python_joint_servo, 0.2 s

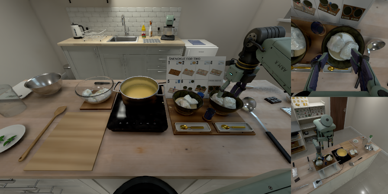R joints 87 111 -78 79 -76 99 -10, 648 -401 137, 10 -10 -99, 11 -99 11, 65. Torso joints 619. Base. Head 0 40. Camera 241 0 458, 76 0 -64, 0 -100 0
arm.servo_j([1.514, 1.945, -1.359, 1.387, -1.324, 1.724, -0.174])
arm.gripper.move(0.065)
torso.move(0.619)
base.move(0.000, 0.000, 0.000)
head.move(-0.001, 0.700)

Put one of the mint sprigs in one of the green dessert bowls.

arm.servo_j([1.567, 1.962, -1.306, 1.566, -1.267, 1.728, -0.056])
arm.gripper.move(0.070)
